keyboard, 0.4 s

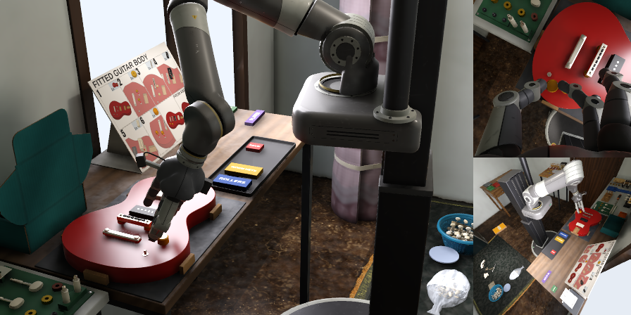R -195 740 1158, -46 89 -1, 0 1 100, 20, tips 0 -22 176, 30 95 176, 0 21 178, -30 95 176. Base. Camera 855, -1 45 89, 100 3 0

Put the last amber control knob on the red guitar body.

> f19 s8 i1 q1 x15
